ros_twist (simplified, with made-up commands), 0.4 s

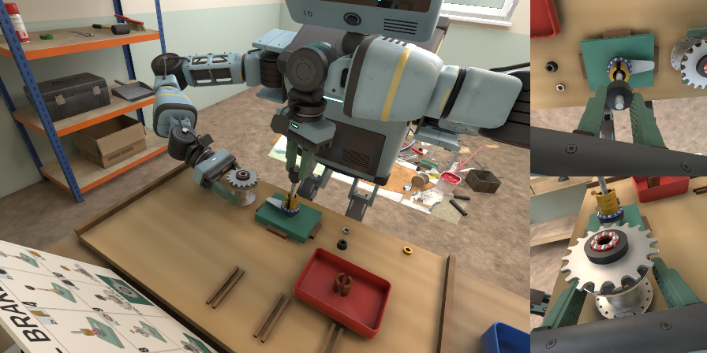R 418 -117 45, -3 94 -34, 100 3 0, 74. L 412 14 163, -1 0 -100, -31 -95 0, 28. Base. Camera 874 201 495, -70 -40 -59, -53 84 6

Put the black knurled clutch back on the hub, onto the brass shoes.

right_twist: {linear: {x: 0.000, y: 0.000, z: 0.000}, angular: {x: 0.00, y: 0.00, z: 0.00}}
right_gripper: {position: 0.074}
left_twist: {linear: {x: -0.001, y: -0.001, z: -0.091}, angular: {x: 0.00, y: 0.00, z: 0.00}}
left_gripper: {position: 0.000}
cmd_vel: {linear: {x: 0.000, y: 0.000}, angular: {z: 0.000}}
